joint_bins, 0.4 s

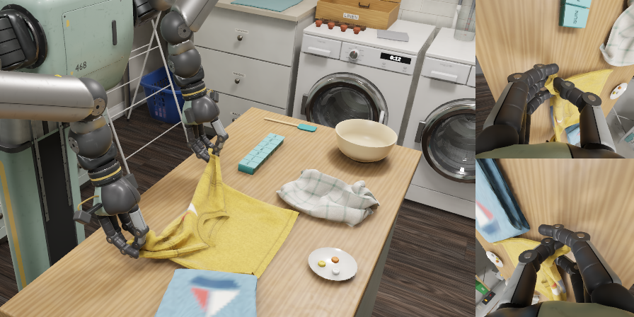R joints 113 61 -125 142 -67 -27 -15, 431 -263 48, 40 0 -92, -92 0 -40, 0, tips 0 8 141, 23 -14 139, 0 20 152, -23 -14 139. L joints 127 13 -124 141 -59 -12 30, 401 90 82, 36 1 -93, 93 0 36, 1, tips 0 5 142, 23 -3 144, 0 -13 147, -23 -5 145. Torso joints 743. Base. Camera 926 -889 708, -37 79 -50, 89 45 6

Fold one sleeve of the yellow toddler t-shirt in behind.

128 129 128 126 127 135 127 0 128 128 128 128 128 128 128 128 128 128 128 128 113 121 126 135 130 119 140 0 128 128 128 128 128 128 128 128 128 128 128 128 128 128 128 128
